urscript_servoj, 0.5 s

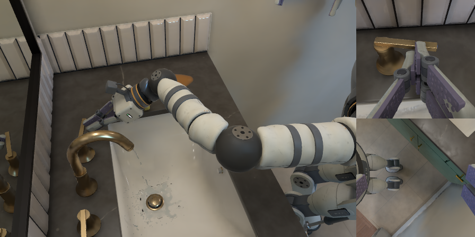R joints 170 31 87 97 -29 -84 165, 283 -13 1097, -4 43 -90, 100 -1 -5, 120. L joints 123 46 76 79 39 72 86, 658 426 862, 64 56 -53, 66 -75 0, 0. Torso joints 361. Camera 194 767 1475, 34 -58 -74, -86 -51 0
servoj([2.9614, 0.5395, 1.5197, 1.6844, -0.5116, -1.4654, 2.8791]) # right
rq_move(0) # right
servoj([2.1532, 0.8091, 1.3284, 1.3724, 0.6834, 1.2521, 1.4975]) # left
rq_move(255) # left
set_torso([0.361])

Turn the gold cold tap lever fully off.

servoj([2.9572, 0.5326, 1.5178, 1.6758, -0.5128, -1.4662, 2.8758]) # right
servoj([2.1233, 0.6787, 1.3320, 1.1425, 0.7049, 1.2638, 1.5071]) # left
